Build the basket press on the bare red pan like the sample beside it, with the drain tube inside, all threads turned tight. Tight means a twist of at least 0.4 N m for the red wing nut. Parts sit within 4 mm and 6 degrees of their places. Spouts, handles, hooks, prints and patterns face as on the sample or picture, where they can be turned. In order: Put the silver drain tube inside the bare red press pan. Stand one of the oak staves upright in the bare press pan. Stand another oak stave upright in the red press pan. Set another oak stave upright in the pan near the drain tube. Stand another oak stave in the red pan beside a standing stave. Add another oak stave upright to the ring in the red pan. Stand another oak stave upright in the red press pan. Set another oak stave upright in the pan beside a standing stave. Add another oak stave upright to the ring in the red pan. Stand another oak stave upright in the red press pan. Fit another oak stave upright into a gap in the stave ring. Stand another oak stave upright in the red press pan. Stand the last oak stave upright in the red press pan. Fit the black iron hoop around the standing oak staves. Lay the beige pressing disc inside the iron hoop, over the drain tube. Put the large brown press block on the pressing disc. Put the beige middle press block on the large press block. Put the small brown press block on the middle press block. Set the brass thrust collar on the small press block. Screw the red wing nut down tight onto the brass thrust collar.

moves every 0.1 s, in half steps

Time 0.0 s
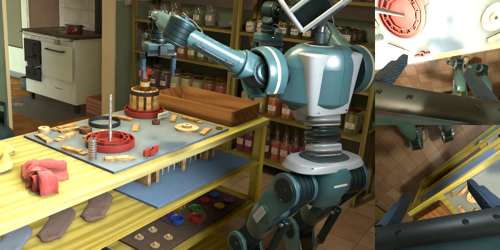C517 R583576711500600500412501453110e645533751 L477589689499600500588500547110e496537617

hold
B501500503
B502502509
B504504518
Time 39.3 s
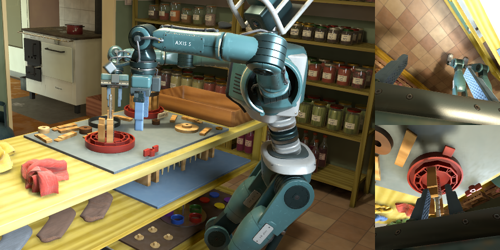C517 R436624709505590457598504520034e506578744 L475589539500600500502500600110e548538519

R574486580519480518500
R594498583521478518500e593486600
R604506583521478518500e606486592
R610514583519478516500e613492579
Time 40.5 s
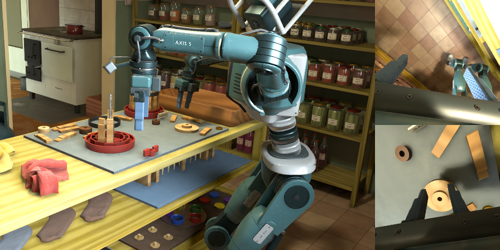C517 R504637760486599499575512565040e583567778 L475589539500600500502500600110e548538519

R602550575527476507500e605470472
R585552565527478507500e579474473
R561552551521482506500
R537542532514488503500
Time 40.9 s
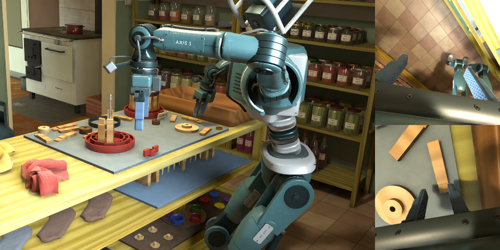C517 R524650775479597515562501579040e601561772 L476589539500600500502500600110e548537519

R515528515508494500500
R503514505
R500504502
hold
hold
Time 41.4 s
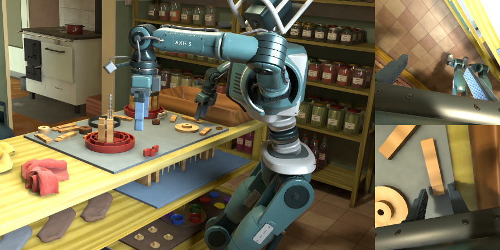C517 R525652776479596517560499580040e600561772 L475589539500600500502500600110e548537519

R500508500
R502518498
R502522498
R500520500
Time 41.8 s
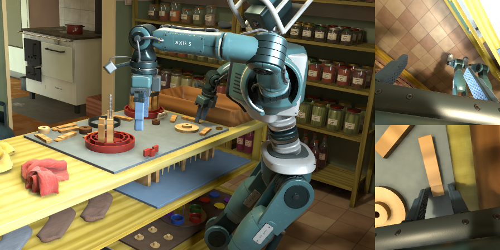C517 R525656776479596518560499580040e599561773 L475589539500600500502500600110e548537519

R500512500
hold
hold
R500500500500500500460
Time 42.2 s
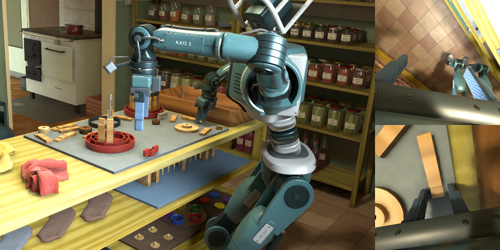C517 R525657776479596518560499580040e598561773 L475589539500600500502500600110e548537519

hold
hold
hold
hold
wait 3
